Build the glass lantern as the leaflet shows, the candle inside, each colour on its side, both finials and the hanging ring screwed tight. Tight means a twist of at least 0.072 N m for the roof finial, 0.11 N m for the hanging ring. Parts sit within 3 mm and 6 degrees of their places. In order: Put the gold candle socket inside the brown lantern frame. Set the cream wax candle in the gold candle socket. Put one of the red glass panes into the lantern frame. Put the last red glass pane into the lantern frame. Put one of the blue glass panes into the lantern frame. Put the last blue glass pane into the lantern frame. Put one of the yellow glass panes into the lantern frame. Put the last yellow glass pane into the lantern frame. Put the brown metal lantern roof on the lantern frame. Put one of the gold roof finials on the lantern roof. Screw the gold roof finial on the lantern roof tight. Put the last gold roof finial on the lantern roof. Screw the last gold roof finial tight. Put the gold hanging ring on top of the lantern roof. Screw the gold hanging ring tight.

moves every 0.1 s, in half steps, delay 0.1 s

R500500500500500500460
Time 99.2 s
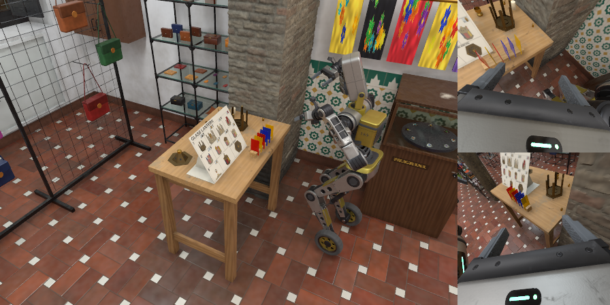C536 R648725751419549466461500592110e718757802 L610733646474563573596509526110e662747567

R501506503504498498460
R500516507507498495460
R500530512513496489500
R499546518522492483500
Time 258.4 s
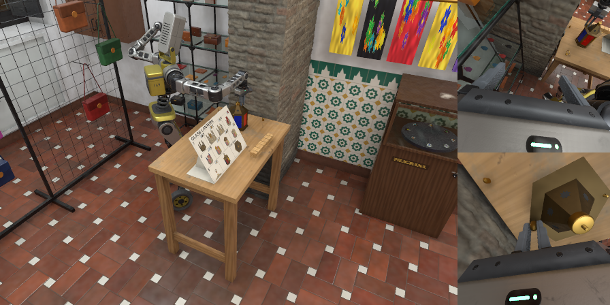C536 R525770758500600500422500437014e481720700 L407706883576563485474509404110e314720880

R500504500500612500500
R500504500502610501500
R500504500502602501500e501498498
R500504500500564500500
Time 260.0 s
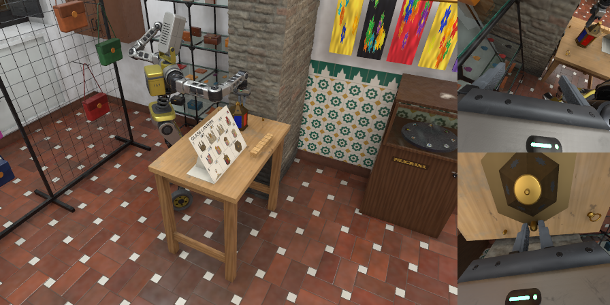C536 R525770758501600500406500534020e481720700 L407706883576563485474509404110e314720880

R500502500500464500500
R500502500500422500500
R500502500500400500500
R500502500500396500500
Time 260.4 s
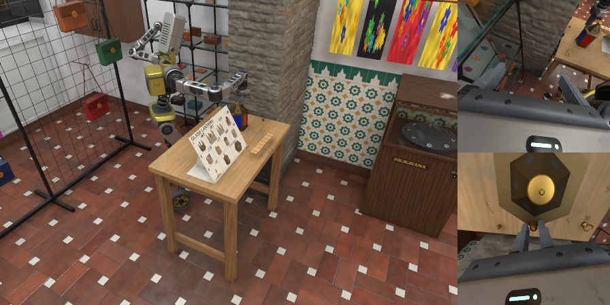C536 R525770758500600500400500495020e481721700 L407706883576563485474509404110e314720880

R500500500498396499500
R500500500498394499500
R500500500500394500500
R500500500500396500500e501494498
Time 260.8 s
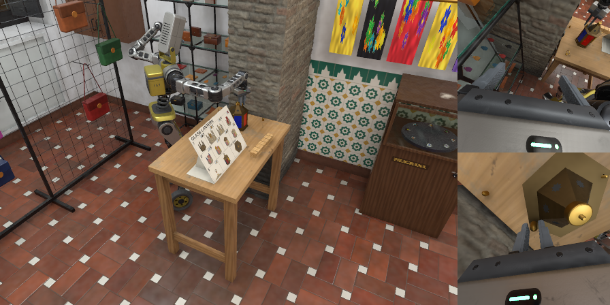C536 R525770758500600500434500425020e481721700 L407706883576563485474509404110e314720880

R500500500500396500500
R500500500500394500500
R500500500500394500500
R500500500500394500500
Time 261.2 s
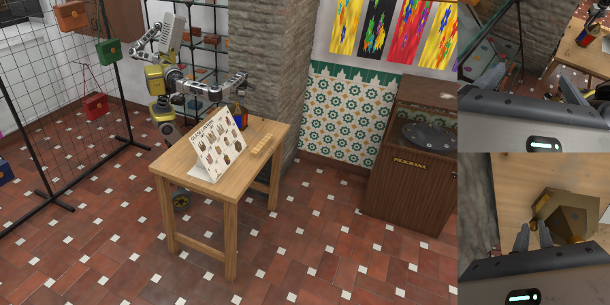C536 R525770758500600500509500400020e481721700 L407706883576563485474509404110e314720880

R500500500500396500500
R500500500501396498500
R500500500501394498500e501494498
R500500500498394499500
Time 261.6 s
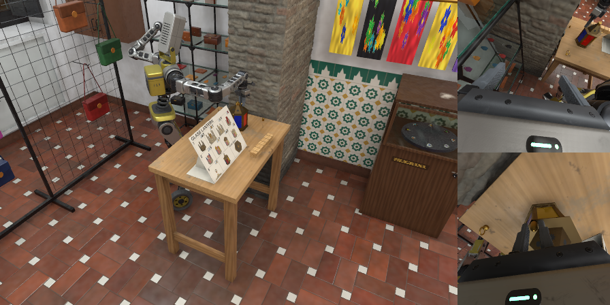C536 R525770758500600501578500437020e481721700 L407706883576563485474509404110e314720880

R500500500498396499500
R500500500500396500500
R500500500500394500500
R500500500500394500500
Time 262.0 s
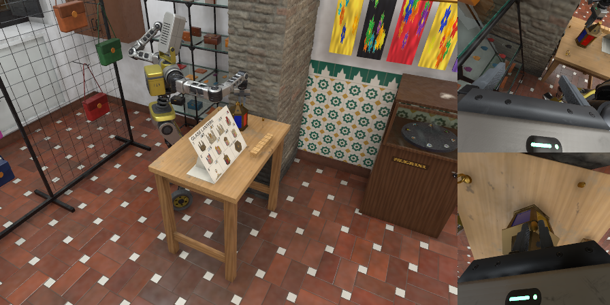C536 R525770758500600500599499512020e481721700 L407706883576563485474509404110e314720880

R500500500500394500500
R500500500500396500500
R500500500498396499500e503494499
R500500500498394499500
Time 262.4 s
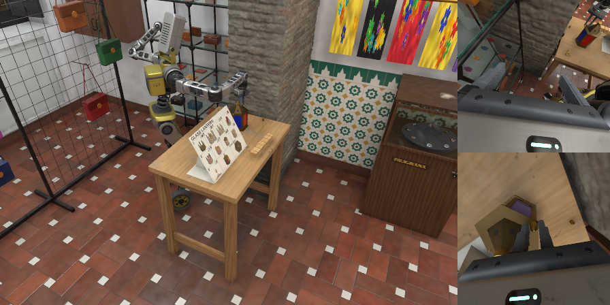C536 R525770758500600500560499580020e481721700 L407706883576563485474509404110e314720880

R500500500500394500500
R500500500500396500500
R500500500500396500500
R500500500500398500500
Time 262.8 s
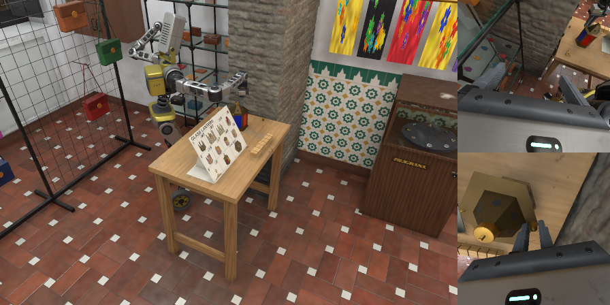C536 R525770758501600500494500600020e481721700 L407706883576563485474509404110e314720880

R500500500498430499500
R500500500498472499500
hold
hold
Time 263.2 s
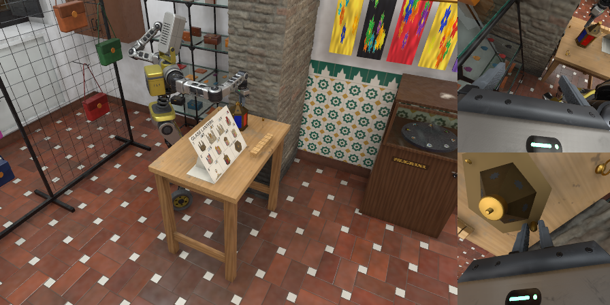C536 R524770758501600500446500584020e481721700 L407706883576563485474509404110e314720880

R500500500500502500480
hold
hold
hold
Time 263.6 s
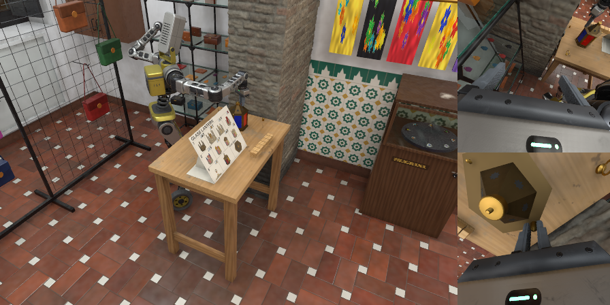C536 R525770758501600500446500584014e481721700 L407706883576563485474509404110e314720880

R500500500500516500500
R500500500502556501500e503494499
R500500500502592501500
R500500500500604500500
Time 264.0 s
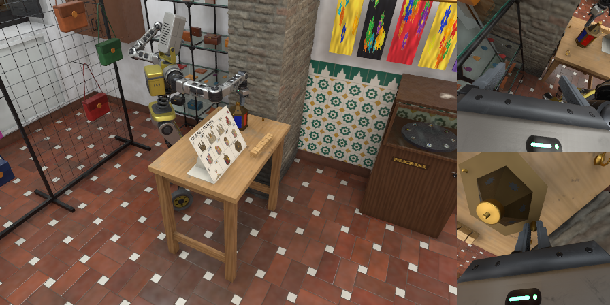C536 R525770758500600500472500596014e481720700 L407706883576563485474509404110e314720880

R500500500502604501500
R500500500502604501500
R500500500500606500500
R500500500500606500500
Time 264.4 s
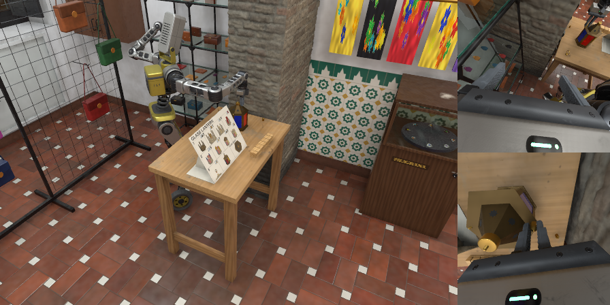C536 R525770758500600500550500587014e482721700 L407706883576563485474509404110e314720880

R500500500500606500500e499496497
R500500500500606500500
R500500500500604500500
R500500500500604500500
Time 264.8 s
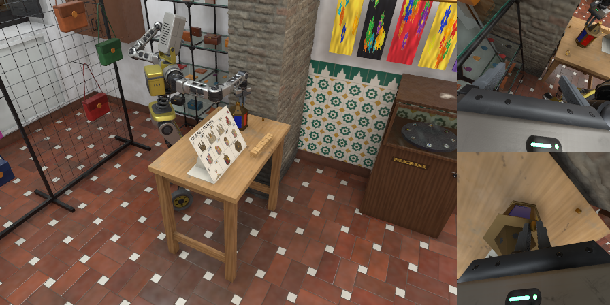C536 R525770758500600500597500524014e482721700 L407706883576563485474509404110e314720880

R500500500500606500500
R500500500501606498500e499496497
R500500500501606498500
R500500500502604501500
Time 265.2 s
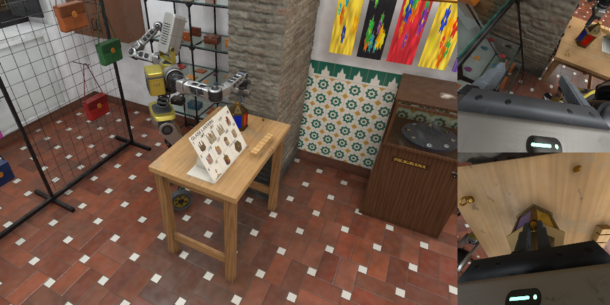C536 R525770758500600500585500447014e481721700 L407706883576563485474509404110e314720880

R500500500502604501500
R500500500500606500500
R500500500500606500500
R500500500500606500500e501494498
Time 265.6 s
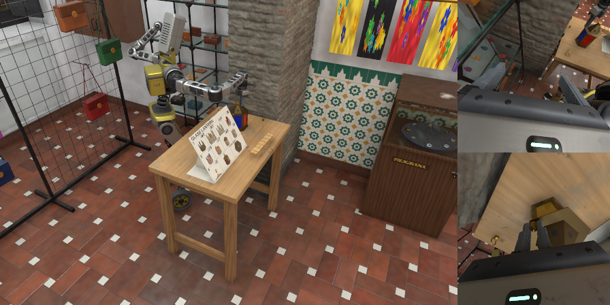C536 R525770758500600500530500405014e482721700 L407706883576563485474509404110e314720880

R500500500500604500500
R500500500500604500500
R500500500502606501500
R500500500502606501500
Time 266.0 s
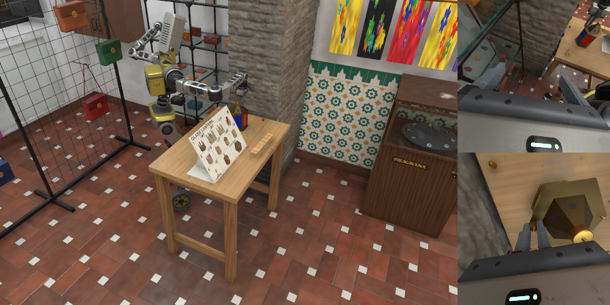C536 R525771758500600500444500417014e482721700 L407706883576563485474509404110e314720880

R500500500500606500500
R500500500500606500500
R500500500500604500500e501494498
R500500500500604500500
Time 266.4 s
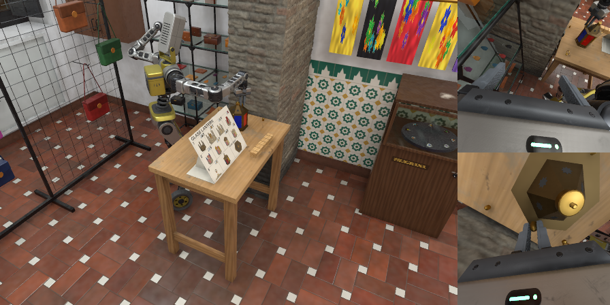C536 R525771758500600500401500483014e481721700 L407706883576563485474509404110e314720880

R500500500500588500500
R500500500500548500500
hold
hold
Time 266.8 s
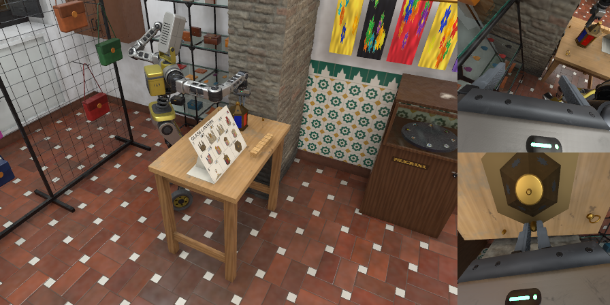C536 R525771758500600500406500533014e481721700 L407706883576563485474509404110e314720880

R500500500500500500514
R500500500500500500506
R500500500500498500500
R500500500500464500500
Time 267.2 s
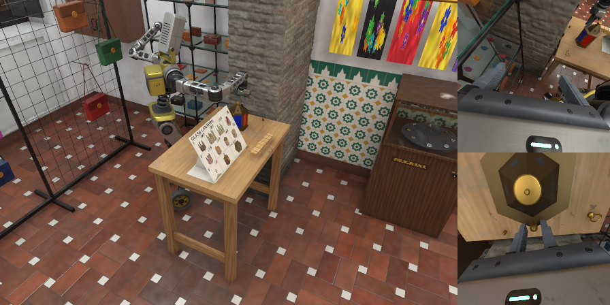C536 R525771758500600500406500534020e481721700 L407706883576563485474509404110e314720880

R500500500500422500500
R500500500500400500500
R500500500500394500500
R500500500500394500500
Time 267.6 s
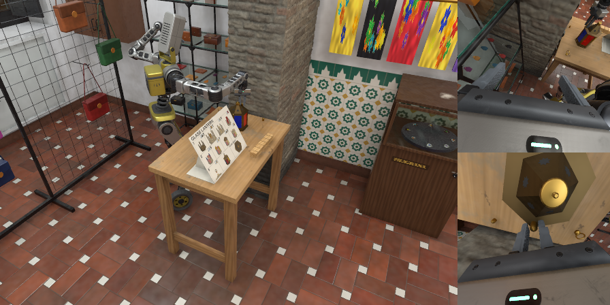C536 R525771758500600500403500476020e482721700 L407706883576563485474509404110e314720880

R500500500501396498500e501494498
R500500500501396498500
R500500500498394499500
R500500500498394499500
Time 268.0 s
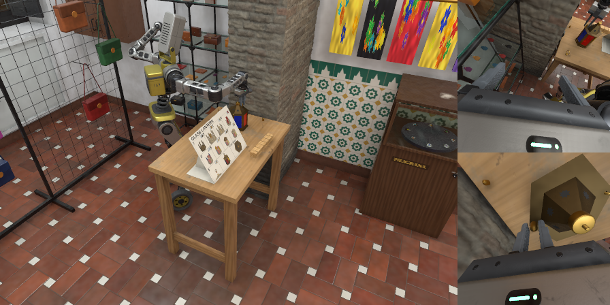C536 R525771758500600501450501413020e481721700 L407706883576563485474509404110e314720880

R500500500500396500500
R500500500500396500500
R500500500500394500500
R500500500500394500500
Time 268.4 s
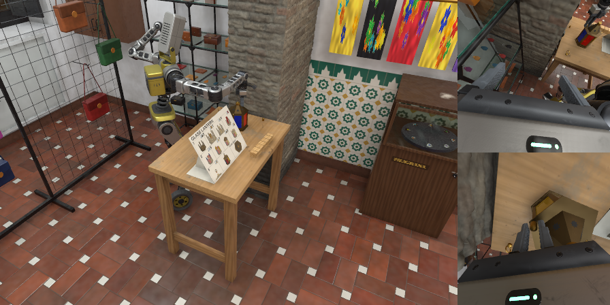C536 R525771758500600500528500404020e481721700 L407706883576563485474509404110e314720880

R500500500500396500500e501494498
R500500500500396500500
R500498500500394500500
R500500500500394500500
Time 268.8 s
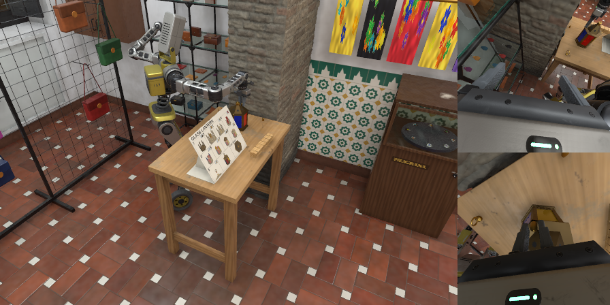C536 R525771758500600500583500445020e481721700 L407706883576563485474509404110e314720880

R500500500501396498500
R500500500501396498500
R500500500498394499500
R500500500498394499500e503494499
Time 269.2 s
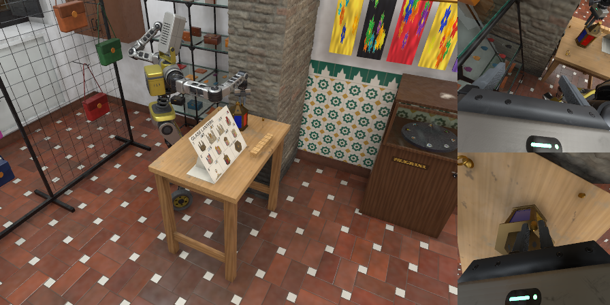C536 R525770758501600501595499531020e481721700 L407706883576563485474509404110e314720880

R500500500500396500500
R500500500500396500500
R500500500500394500500
R500500500498394499500
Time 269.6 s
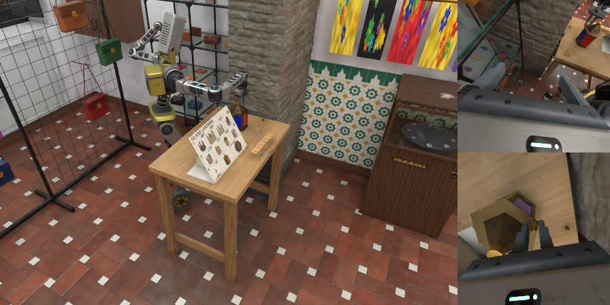C536 R525770758501600501543499590020e481721700 L407706883576563485474509404110e314720880

R500500500498396499500
R499500502500396500500
R500500500500398500500
R500500500500430500500e501494498
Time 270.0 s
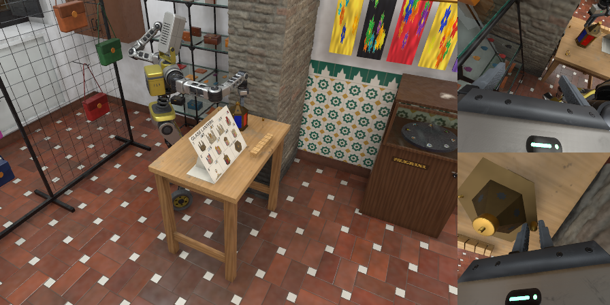C536 R524770758500600501466499594020e481721700 L407706883576563485474509404110e314720880

hold
R500500500498496499500
hold
R500500500500500500480
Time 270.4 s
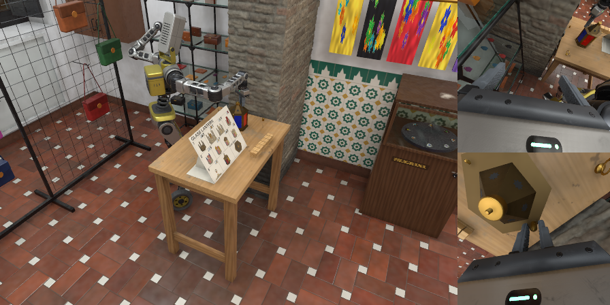C536 R524771758501600500446500584020e481720700 L407706883576563485474509404110e314720880

hold
hold
hold
R500500500500504500500
